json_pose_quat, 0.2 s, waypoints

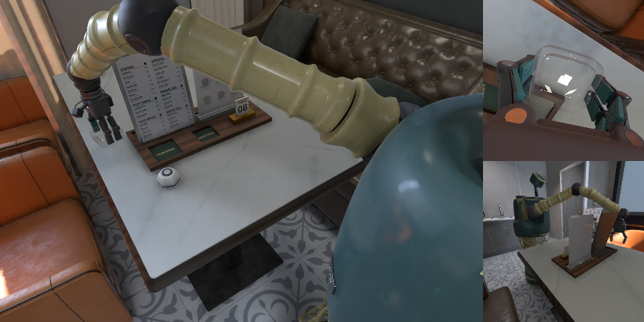R 900 -522 67, 0 -1 -100, 80 -60 0, 88. Base. Camera 304 289 718, 12 -74 -67, -99 -14 -2
{"arm": {"position": [0.900, -0.522, 0.067], "rotation": [0.003, 0.895, 0.446, -0.001], "gripper": 0.088}, "base": [0.000, 0.000, 0.000]}

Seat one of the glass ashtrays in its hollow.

{"arm": {"position": [0.880, -0.497, 0.109], "rotation": [0.009, 0.853, 0.522, 0.000], "gripper": 0.072}}
